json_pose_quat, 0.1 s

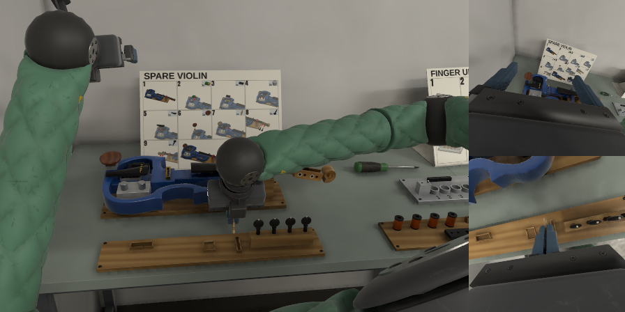R 683 79 939, 39 -16 -91, -38 -92 0, 2. L 805 291 1283, 85 -39 -36, -40 -92 6, 110. Base. Camera 16 451 1503, 77 -43 -47, -48 -88 1
{"right": {"position": [0.683, 0.079, 0.939], "rotation": [0.041, 0.958, -0.190, 0.213], "gripper": 0.002}, "left": {"position": [0.805, 0.291, 1.283], "rotation": [0.140, 0.810, -0.151, 0.549], "gripper": 0.110}, "base": [0.000, 0.000, 0.000]}

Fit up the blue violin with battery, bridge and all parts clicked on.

{"right": {"position": [0.715, 0.107, 0.970], "gripper": 0.000}, "base": [0.000, 0.000, -0.001]}
